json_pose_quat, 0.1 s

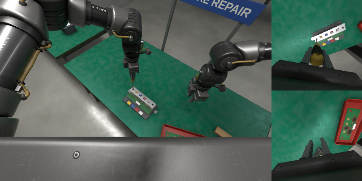R 397 -299 963, 0 0 -100, -100 0 0, 26. L 518 17 1012, 0 0 -100, -98 -18 0, 32. Base. Head 0 60. Camera 117 0 1526, 50 0 -87, 0 -100 0
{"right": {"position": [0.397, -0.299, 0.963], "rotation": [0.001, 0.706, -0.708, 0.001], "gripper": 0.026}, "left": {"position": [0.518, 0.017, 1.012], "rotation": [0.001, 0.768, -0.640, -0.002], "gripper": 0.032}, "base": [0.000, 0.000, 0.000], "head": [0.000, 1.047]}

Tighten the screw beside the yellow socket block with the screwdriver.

{"right": {"position": [0.396, -0.299, 0.962]}, "left": {"position": [0.518, 0.018, 1.012], "rotation": [-0.002, 0.906, -0.423, 0.001], "gripper": 0.000}}
